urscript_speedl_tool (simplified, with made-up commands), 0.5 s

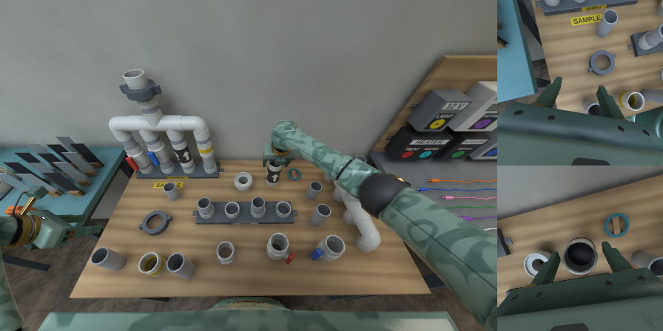R 110 553 473, -1 97 26, 100 1 1, 79. L -472 508 202, 21 87 45, 91 0 -42, 66. Base. Head 0 50. Camera 1396, 0 77 64, 100 0 0

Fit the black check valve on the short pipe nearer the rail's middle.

right: speedl(in_tool([0.001, 0.001, -0.001, 0.00, 0.01, 0.00]), a=5)
right: rq_move(157)
left: speedl(in_tool([0.000, 0.000, 0.000, 0.00, 0.00, 0.00]), a=5)
left: rq_move(101)
set_base([0.000, 0.000, 0.000])
set_head([0.00, 0.00])
